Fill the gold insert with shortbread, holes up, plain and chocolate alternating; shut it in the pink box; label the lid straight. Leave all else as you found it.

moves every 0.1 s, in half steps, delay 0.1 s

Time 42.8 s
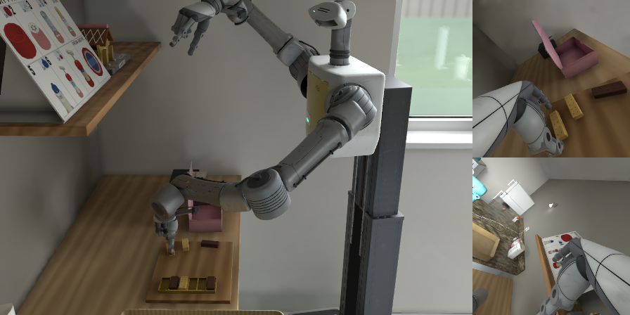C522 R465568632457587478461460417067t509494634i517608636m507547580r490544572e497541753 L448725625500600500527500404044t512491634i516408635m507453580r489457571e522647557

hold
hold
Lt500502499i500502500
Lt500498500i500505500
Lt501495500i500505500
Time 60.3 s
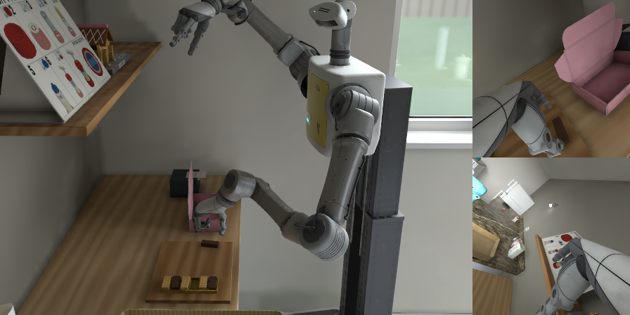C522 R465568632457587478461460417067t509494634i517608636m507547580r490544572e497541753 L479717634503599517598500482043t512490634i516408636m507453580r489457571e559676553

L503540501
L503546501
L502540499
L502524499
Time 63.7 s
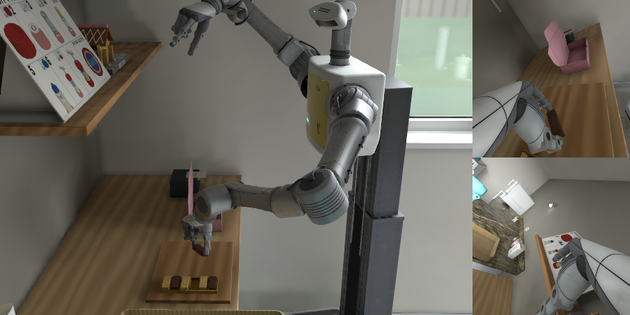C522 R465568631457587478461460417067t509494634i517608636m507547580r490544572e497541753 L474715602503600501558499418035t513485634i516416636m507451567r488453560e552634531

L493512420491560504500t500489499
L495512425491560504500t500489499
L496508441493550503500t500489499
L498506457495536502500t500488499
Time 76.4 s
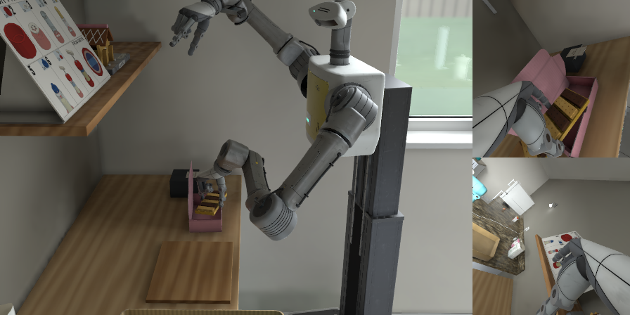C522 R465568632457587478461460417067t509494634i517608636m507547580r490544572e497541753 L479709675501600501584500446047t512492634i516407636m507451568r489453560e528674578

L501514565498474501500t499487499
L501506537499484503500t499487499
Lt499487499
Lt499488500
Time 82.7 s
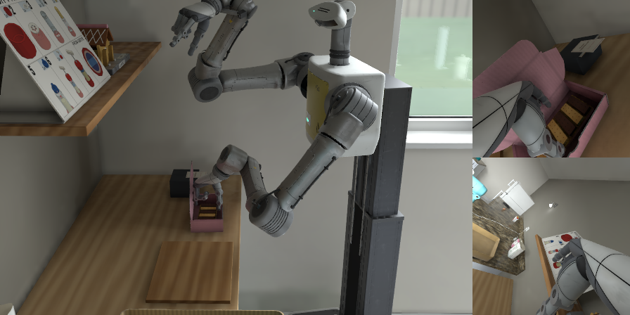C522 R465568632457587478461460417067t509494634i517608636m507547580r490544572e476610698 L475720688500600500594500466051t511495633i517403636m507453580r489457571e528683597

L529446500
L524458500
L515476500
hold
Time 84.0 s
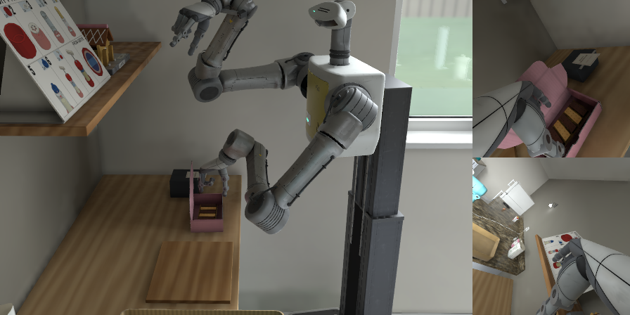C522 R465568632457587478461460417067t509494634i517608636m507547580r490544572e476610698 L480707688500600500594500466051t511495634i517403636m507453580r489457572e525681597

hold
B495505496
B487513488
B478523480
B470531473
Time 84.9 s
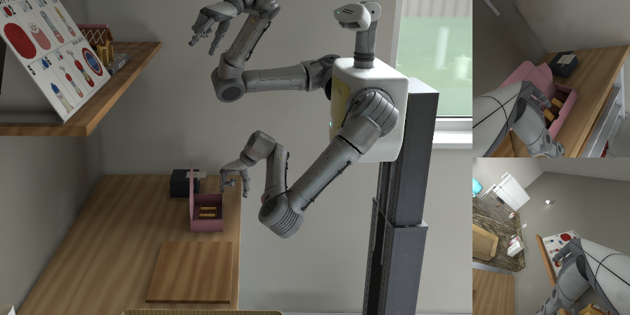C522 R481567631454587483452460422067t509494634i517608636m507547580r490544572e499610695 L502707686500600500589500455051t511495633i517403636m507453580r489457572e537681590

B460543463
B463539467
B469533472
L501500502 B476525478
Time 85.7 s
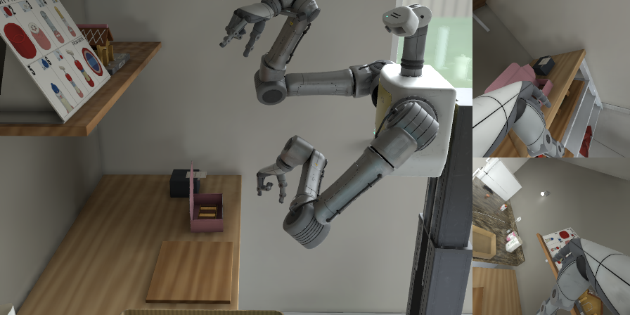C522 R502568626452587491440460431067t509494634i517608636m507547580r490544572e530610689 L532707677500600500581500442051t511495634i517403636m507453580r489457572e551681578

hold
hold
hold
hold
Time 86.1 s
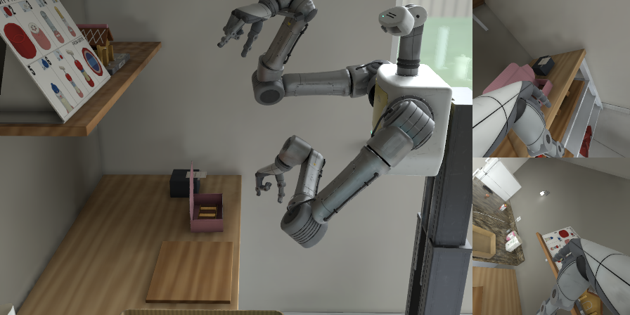C522 R501568628452587490440460431067t509494634i517608636m507547580r490544572e530610688 L531708678500600500581500442051t511495634i517403636m507453580r489457572e551681578

hold
hold
hold
hold
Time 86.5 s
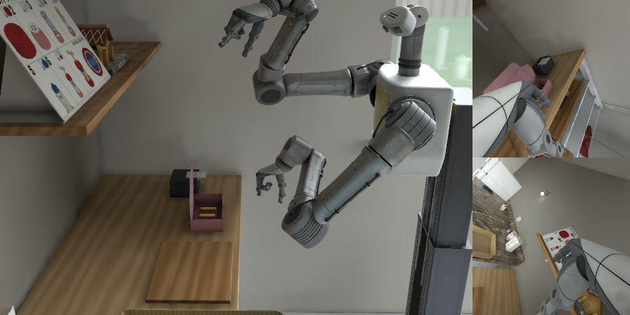C522 R501568627452587490440460431067t509494634i517608636m507547580r490544572e530610688 L531708678500600500581500442051t511495633i517403636m507453580r489457572e551681578

L504500500
Re500502500 L503506501e500506500
Re500502500 L502510499e497512499
R503496501e500502500 L502514499e497516499
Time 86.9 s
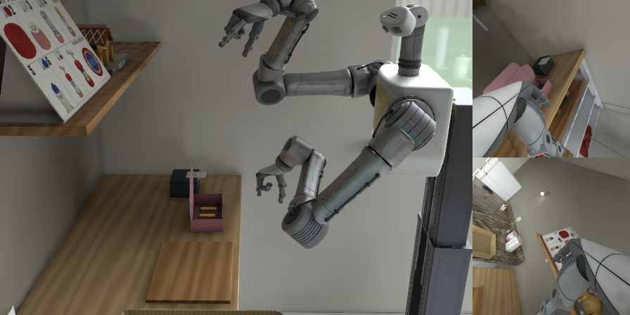C522 R502568627452587490440460431067t509494634i517608636m507547580r490544572e530610688 L531708678500600500581500442051t511495634i517403636m507453580r489457572e551682578

Re500502500 L500518500e498520501
Re500504500 L503524501e500524500
Re501504497 L503528501e500528500
Re501506497 L503530501e497532499
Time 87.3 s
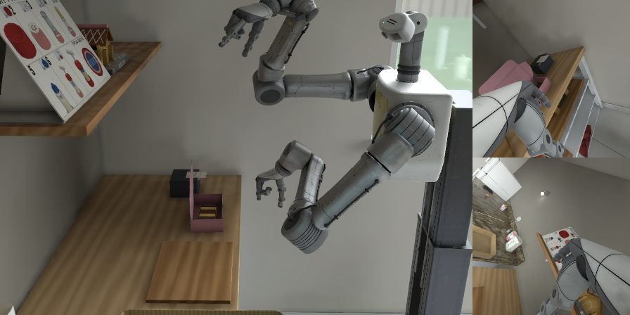C522 R502568627452587490440460431067t509494634i517608636m507547580r490544572e530610688 L531713678500600500581500442051t511495633i517403636m507453580r489457572e551686578

Re501506497 L502534499e497536499
Re504504498 L502536499e497538499
Re504504498 L503538501e500540500
Re504506498 L503540501e500540500
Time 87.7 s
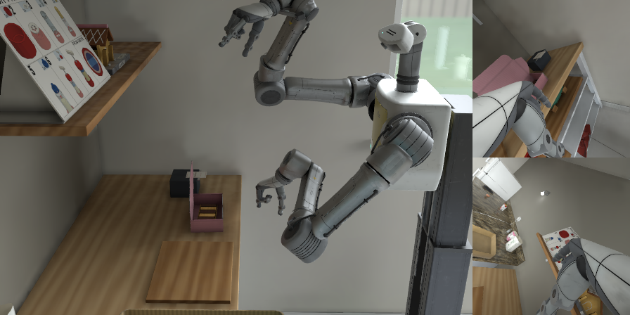C522 R502568627453588490440460431067t509494634i517608636m507547580r490544572e531610686 L531721678500600500581500442051t511495633i517403636m507453580r489457572e551694578

Re505506498 L503542501e499540498
Re506506499 L502542499e499540498
Re506506499 L502542499e499542498
Re508506499 L502542499e500542500
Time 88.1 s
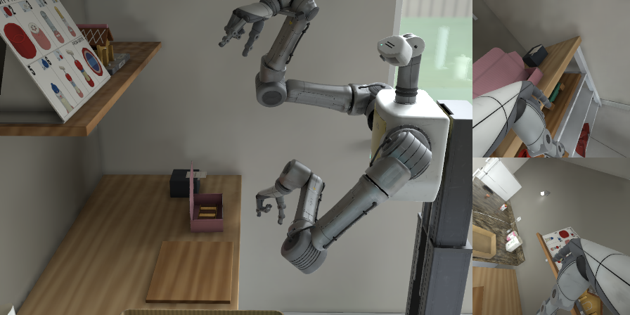C522 R502568627453588490440460431067t509494634i517608636m507547580r490544572e532611686 L531730678500600500581500442051t511495633i517403636m507453580r489457572e551703578

Re508506499 L501540502e500542500
Re508506499 L501538502e500540500
Re510508498 L503536501e497538499
R503498501e510508498 L502534499e496538500
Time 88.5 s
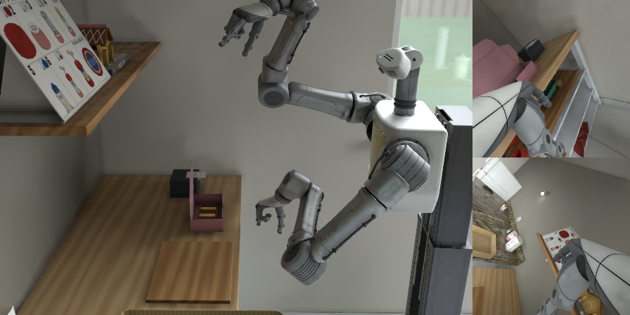C522 R502568627453588490440460431067t509494634i517608636m507547580r490544572e534612685 L531739678500600500581500442051t511495634i517403636m507453580r489457572e551712578

Re511506500 L502532499e497536499
Re509506500 L502528499e498530501
R504500500e506506499 L503524501e500524500
Re504508500 L503520501e500520500
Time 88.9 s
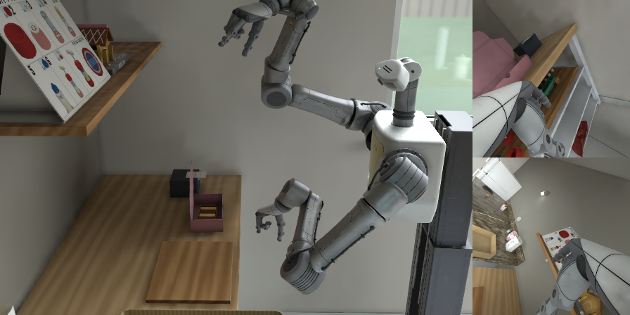C522 R501567627453588490440460431067t509494634i517608636m507547580r490544572e536612684 L531747678500600500581500442051t511495633i517403636m507453580r489457572e551720578

Re504506500 L503516501e500516500
L502512499e499512498
hold
hold
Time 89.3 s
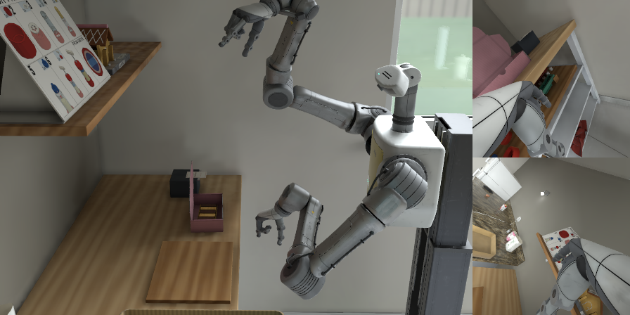C522 R502568627453587490440460431067t509494634i517608636m507547580r490544572e538612684 L531750678500600500581500442051t511495634i517403636m507453580r489457572e551724578

L501500502
hold
hold
R494520520499502498500e489518535 L497484493502496499500t500498501i499499500
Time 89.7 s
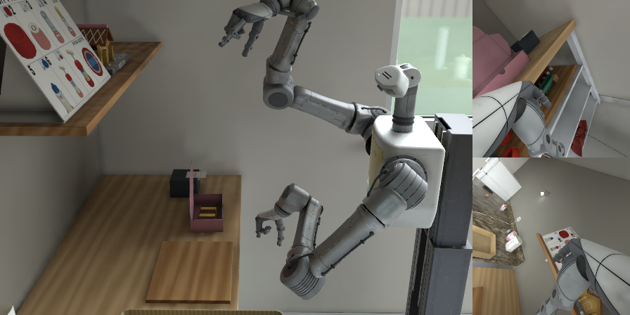C522 R502568627452587490440460431067t509494634i517608636m507547580r490544572e538612684 L531751678500600500581500442051t511495633i517403636m507453580r489457572e551724578

R486544541497504497500t500503500i499496500e479534577 L490468487504494500500t501495501i500503500
R474566564495506494500t501506500i499493500e478546608 L482452479508490499500t502492500i500507499
R468578576494506492500t502509500i500491500e486546631 L477440473509486496500t502490500i500510500
R468586580494506492500t501510500i500490500e496552638 L474432470509484496500t502491500i500510500
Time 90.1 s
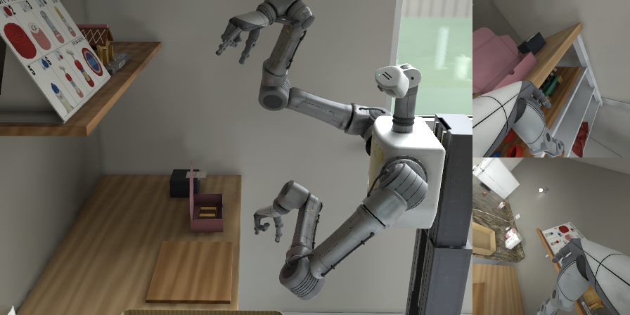C522 R498576635454588490437460433062t510497634i516603636m507547580r490544572e535618698 L529744675501600504584502446045t512491634i517406636m507453580r489457572e550723576

R470586579493506490500t501510500i500490500e499568610 L474428470510484498500t502491500i500510500
R467586578493508490500t502510500i500490500 L475426468510484498500t501492500i500510500
R466586576494508492500t502510500i500490500 L474426466510484498500t501493500i500511500
R466586576494508492500t501509500i500490500 L472426466510484498500t501493500i500511500
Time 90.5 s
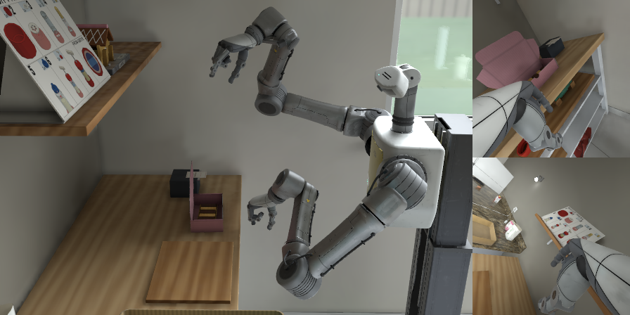C522 R491595652459590488432461439043t512510634i516591636m507547580r490544572e534632722 L523729669502599512590503456027t514479634i516419635m507453580r489457572e547721573

R469584577494508492500t501509500i500490500 L469428470510484498500t502492500i500505500
R468586576493508490500t501508500i500489500 L465432470510484498500t501492500i500505500e479474492
R468588576492510488500t501507500i500489500 L458434470510486498500t501497500
R468590571492512486500t501508500i500493500 L452438471508486499500t500501500i500502500
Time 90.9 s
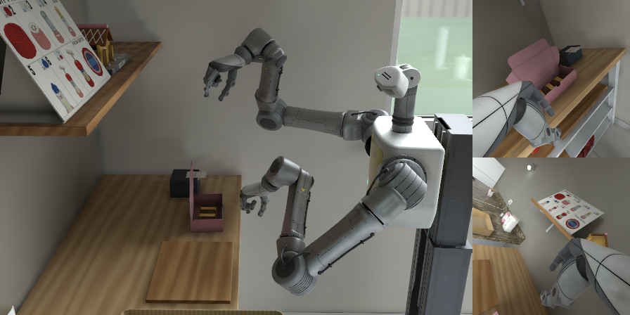C522 R483615669463592486426462445025t514521634i516578636m507547580r490544572e537651735 L516714663503598520595504468013t515470634i517428636m507453580r489457572e543716572

R469590568490516483500t501509500i500494499 L447442475508486499500t500496499i500506499m500500499r500499499
R469592568487518482500t500504499i501492498r500500499 L444444477508486499500t500499500i500501500m499500500r501500500
R471594568485520481500t501517495i503479493m500500497r500500497 L439450477508488499500t500499500i500502500
R471594568487520480500t500501500i499501500m500499500r499500500 L434456479510488498500t500500501i500498500
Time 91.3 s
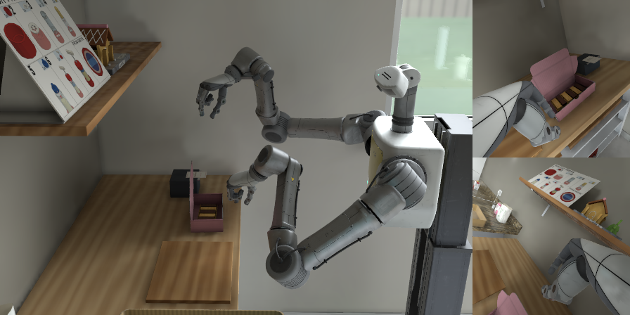C522 R476635685473594481416467457011t515530634i517568635m507547580r490544571e542667744 L504701657502596527597504478008t516467634i517433635m507453580r489456571e539710571

R470594566487520480500t500502500i500501501m500500501r500500501 L431464483510486498500
R470594566487520480500t500510497i501494498m500500498r500500499 L426472487508486499500t500499500
R470594566485520481500t499498501i499505501m500500501r500500501e528558509 L421480489506488499500m501500500
R471594568485520481500m500500501r500500501 L420486492509488500500
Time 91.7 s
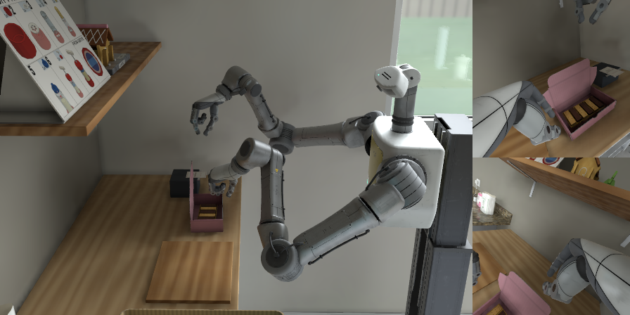C522 R470656699485595473406477473000t517537632i518560633m507547579r489544571e550681750 L488693654502594534599503488009t516468635i517432635m506453581r490457572e535705571

R470596566487518482500 L421490494509488500500
R470594566487520482500 L423492495507490501500
R473590562487520482500 L430492496507490501500e485476506
R479574551489516485500 L448494497505492502500
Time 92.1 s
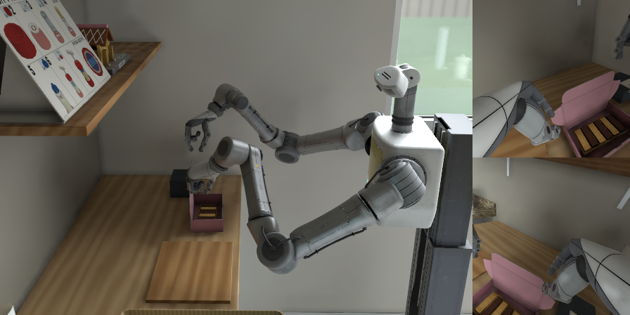C522 R463677714494593464401490489008t516533634i517568635m507547580r489544571e556691752 L470690653500592539600502495009t516467634i517432635m507453581r490457572e532700573

R486552537493512490500 L465496496503494501500
R495526518498506495500 L483498497503496501500
hold
R501496497
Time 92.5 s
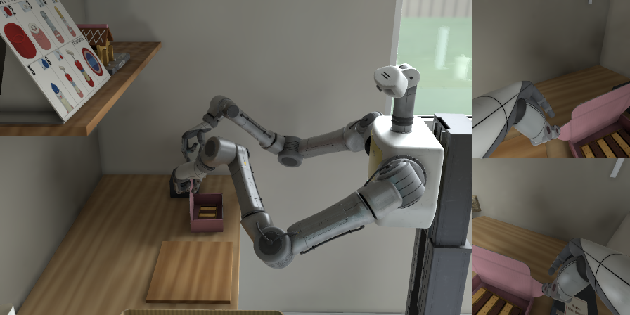C522 R460690723499591458400498498009t516533634i516568635m507547580r489544572e558695753 L461690653499591541600501500009t516467634i517432635m507453581r490457572e530697574

hold
hold
hold
hold
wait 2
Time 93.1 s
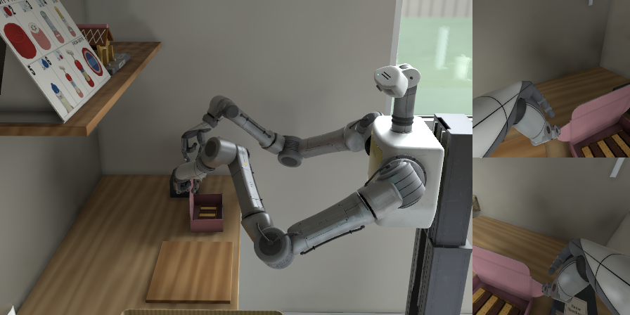C522 R459690723499591458400498498009t516533634i516568635m507547580r489544572e558694753 L461690653498591541600502500009t516467634i517432635m507453581r490457572e530697574

R504496494 L503498497
L502498495
R502498495
hold
hold
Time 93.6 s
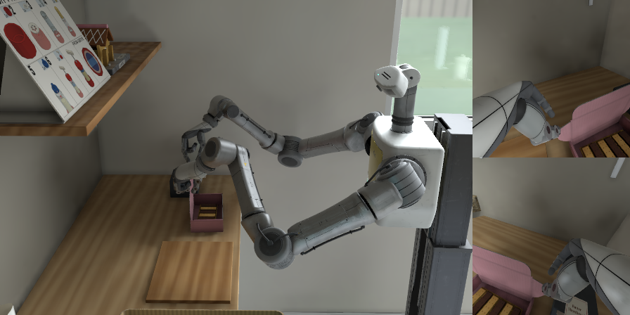C522 R460690722499591459400498498009t516533634i516568635m507547580r489544572e558695753 L461690653498591541600502500009t516467634i517432635m507453581r490457572e530697574

R505516487500510500500 L507518506500488500500
R507538477497518499500 L511538515502478499500
R504548474499514498500 L509546520502484499500
R501542478500506500500 L504542518500494500500
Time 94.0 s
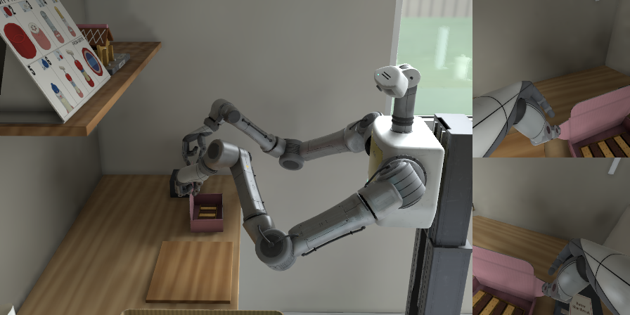C522 R460694720497591458400499505009t516533634i516568635m507547580r489544572e560699751 L462694654495591542600501508009t516467634i517432635m507453581r490457572e532701576

R500524485 L500526511
R501506493 L502508504
L504498498
Rt500502500 Lt500498500i499501500
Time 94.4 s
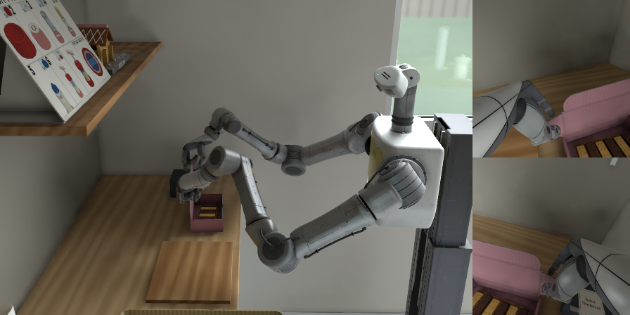C522 R459700717495591458400499508009t516533634i516568635m507547580r489544572e561703749 L462700657494591541599501511009t516467634i517432635m507453581r490457572e534704578

Rt501505500i500497500 Lt501495500i500504500
hold
Rt501505500i501496500 Lt501496500i501504500
Rt501504500i501496500 Lt501496500i501504500
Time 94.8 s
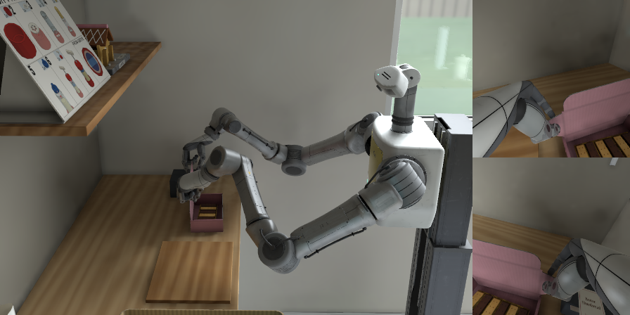C522 R460700717496591458400499508004t516536634i517566635m507547580r489544572e561703749 L462700657494591541599501511003t516463634i517435635m507453580r490457572e534704578

Rt500504500 Li500504500
Rt501504500i500496500 Lt501496500i500504500
Rt501504500 Lt500496500i500504500
Rt501504500i500496500 Lt501496500i501505500
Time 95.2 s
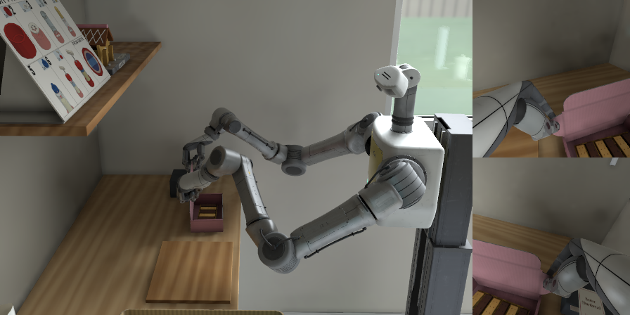C522 R460700717496591458400499508000t517541634i518562635m507547580r489544572e561703749 L462700657494591541599501511000t517459634i517439635m507453580r490457572e534704578

Rt500504500i500496500 Lt501496500i501505500
Rt500499500i501496500 Lt500496498i501505498m500500499r499500499
Rt501506498i501495498m500500499r500500499 Lt501489496i502511495m500500496r500500497
Rt501513495i502489495m500500497r500500497 Lt502484493i503516492
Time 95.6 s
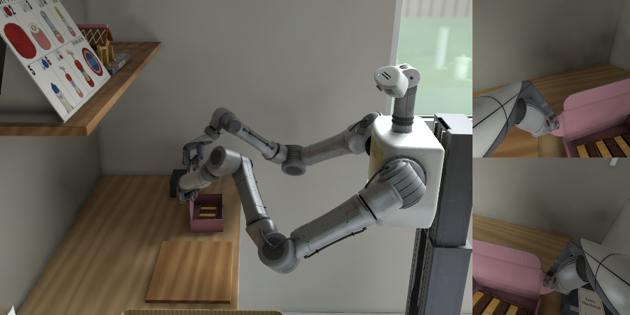C522 R460700717495591458400499508000t517543635i517559636m507547580r489544572e561703749 L462700657494591542599501511000t517457635i518442636m507453580r490457571e534704578

Rt502519493i503485493m500500496 Lt501484493m500500496r500500497
Rt502517493r500500497 Lt501484494m500500497r500500497
Rt501516494m500500497r500500497 Lt501485494m500500497r500500497
Rt501516494m500500497r500500497 Lt501485495m500500497r500500497
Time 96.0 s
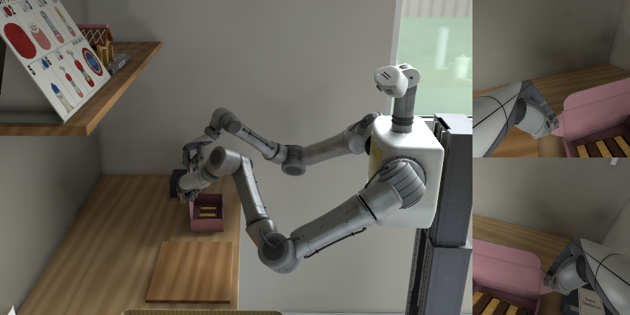C522 R460700717496591458400499508000t518545634i519558635m507547577r489544568e561703749 L462700657494591541599501511000t518455633i519443635m507453575r489457567e534704578

Rt502515494m500500497r500500497 Lt502485495m500500497r500499497
Rt502515494m500500497r500501497 Lt502485494m500500497r500499497
R503498497500502500500 L502498499500498500500
R505498498498510501500t502515494m500500497r500501497 L504498498503488501500t502485494m500500497r500499498
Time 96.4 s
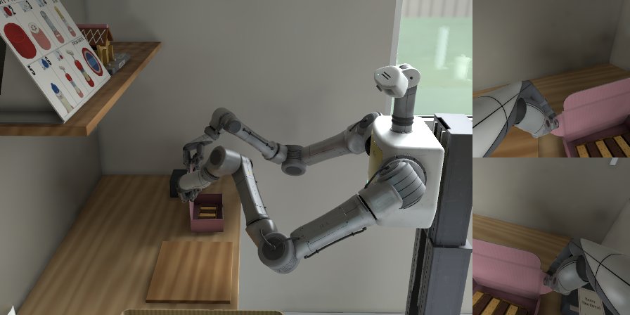C522 R460700717496591458400499508000t518545634i520558635m507547573r489544564e561703749 L462700657494591541599501511000t518455634i519442635m507453571r489456563e534704578

R508498499494520501500 L508498499507478501500
R512498497490534502500t502515494m500500497r500501498 L513498499510464502500
R514498496486546504500 L515500500512454503500t502485494m500499499r499499499
R515500495484552503500m500501498r500501499 L519500503515446504500e511514530
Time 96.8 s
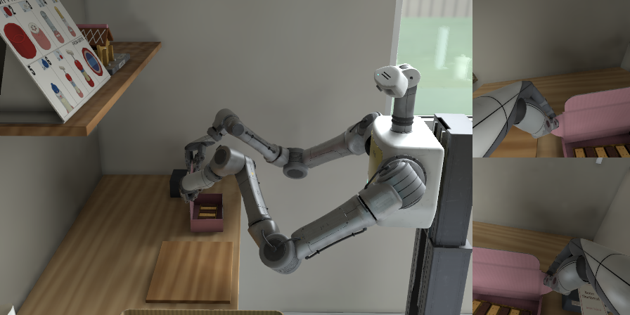C522 R461700717488589455403499523000t518546634i520558635m507547570r489545561e563707748 L463700657486589544596501527000t518455634i519442635m507453569r489455561e535707581

R516500493480554500500 L519502504519442504500e503502527
R520500491479552496500 L520502506522444501500e498496525
R523504488476548495500 L522504510523450498500e496494526
R526504484473544499500 L525504513526454499500e506506534
